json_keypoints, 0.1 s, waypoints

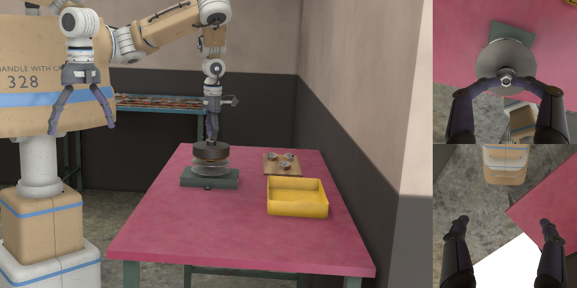R 284 7 280, 0 0 -100, 0 100 0, 126, tips 0 -74 146, 0 74 147. L 128 535 153, 0 0 -100, 89 -46 0, 13, tips 0 17 130, 0 -12 130. Base. Camera 1329 -482 513, -73 64 -23, 65 76 3
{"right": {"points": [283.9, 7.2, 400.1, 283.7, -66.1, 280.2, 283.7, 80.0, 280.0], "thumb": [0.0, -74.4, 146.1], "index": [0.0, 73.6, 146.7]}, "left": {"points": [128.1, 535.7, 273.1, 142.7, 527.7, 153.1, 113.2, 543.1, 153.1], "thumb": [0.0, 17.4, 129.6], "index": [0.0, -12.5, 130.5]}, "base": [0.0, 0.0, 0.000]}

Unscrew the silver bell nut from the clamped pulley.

{"right": {"points": [283.7, 7.1, 400.0, 283.6, -66.0, 280.1, 283.6, 80.1, 280.0]}, "left": {"points": [128.7, 536.3, 273.2, 138.5, 536.1, 153.2, 118.5, 535.6, 153.2], "thumb": [0.0, 4.9, 122.5], "index": [0.0, 7.7, 117.3]}}
